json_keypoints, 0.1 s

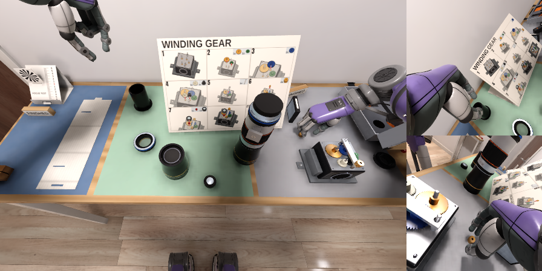R 467 -368 39, 0 -1 -100, 0 100 -1, 26, tips 15 26 124, 24 68 126, 7 67 125, -10 40 66. L 481 220 323, 0 0 -100, -87 50 0, 11, tips 15 -28 124, 15 -65 126, 6 -44 74, -10 -40 66. Base. Head 0 57. Camera 139 0 523, 54 0 -84, 0 -100 0
{"right": {"points": [467.2, -367.8, 158.6, 467.4, -391.6, 38.8, 467.4, -345.3, 38.5], "thumb": [14.5, 26.2, 124.3], "index": [23.6, 67.8, 125.8], "middle": [6.6, 67.3, 125.5], "ring": [-9.9, 40.0, 65.6]}, "left": {"points": [480.4, 220.1, 443.0, 467.4, 227.9, 323.0, 494.3, 212.4, 323.1], "thumb": [15.1, -28.5, 124.1], "index": [15.0, -65.3, 125.5], "middle": [6.3, -43.7, 74.0], "ring": [-9.9, -40.2, 65.6]}, "base": [0.0, 0.0, 0.000], "head": [0.001, 0.996]}

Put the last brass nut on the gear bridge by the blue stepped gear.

{"right": {"points": [472.5, -359.1, 149.2, 472.9, -383.2, 29.3, 472.9, -336.4, 29.1], "thumb": [14.7, 25.9, 124.3], "index": [23.6, 68.1, 125.9], "middle": [6.6, 67.5, 125.5], "ring": [-9.9, 39.7, 65.8]}, "left": {"points": [480.2, 219.9, 443.2, 467.0, 227.8, 323.2, 494.4, 212.0, 323.3], "thumb": [15.2, -27.8, 124.1], "index": [14.8, -65.4, 125.5], "middle": [6.2, -43.9, 73.7], "ring": [-9.9, -40.4, 65.4]}, "base": [0.0, -0.1, 0.000], "head": [0.002, 0.996]}
